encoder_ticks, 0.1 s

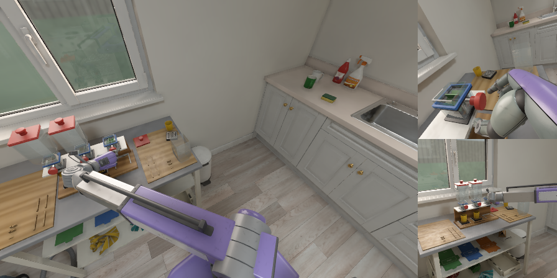R joints -31 82 200 -64 -78 161, 785 219 198, 82 -11 -56, -13 -99 0, 28, tips 15 19 122, 15 89 122, 6 34 82, -8 30 71, -18 31 65. Torso joints 692. Base. Camera 23 125 874, 58 -41 -71, -58 -82 0
1692,2984,200,1318,1155,3876,28,15,19,122,15,89,122,6,34,82,-8,30,71,-18,31,65,692,0,0,2048

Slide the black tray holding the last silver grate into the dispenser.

1701,2974,170,1325,1156,3868,32,15,15,122,15,86,122,7,36,86,-9,32,77,-17,31,68,692,0,0,2048
